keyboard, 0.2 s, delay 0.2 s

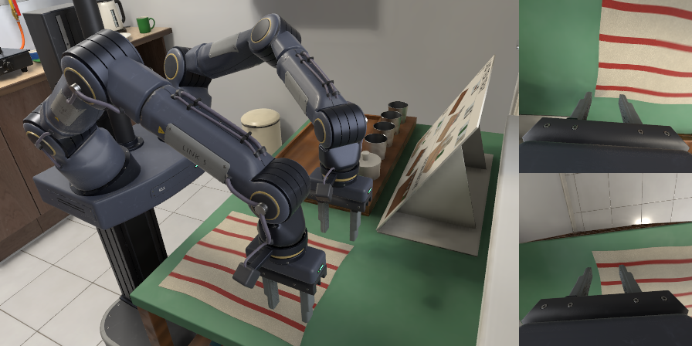R -3 518 445, 1 100 0, -86 0 52, 49. L 105 519 628, -1 100 0, -85 0 52, 49. Base. Camera 571, -5 51 86, 99 10 0

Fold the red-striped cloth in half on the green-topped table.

R> d1 f16 s2 e1 L> f15 s4
